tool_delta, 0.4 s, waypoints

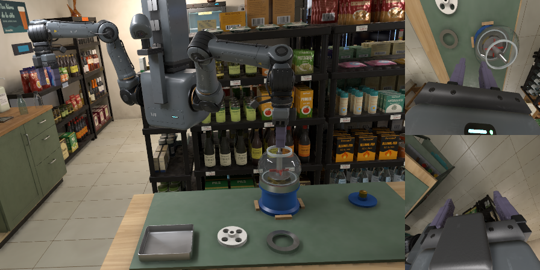R -689 207 1390, 0 100 0, -85 0 52, 94. L 235 399 989, 0 100 -1, 31 1 95, 34. Base. Camera 716, -2 34 94, 100 7 0

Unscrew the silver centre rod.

R500500500 L510566476498500531500 B500500500
